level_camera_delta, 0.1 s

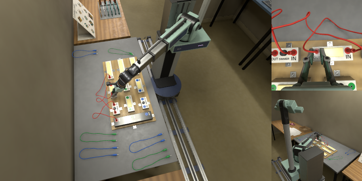R -180 1032 591, -51 85 -11, -21 0 98, 20. Base. Camera 1096, 0 86 52, 100 0 0

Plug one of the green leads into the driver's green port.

R501498500500500500507 B500500500
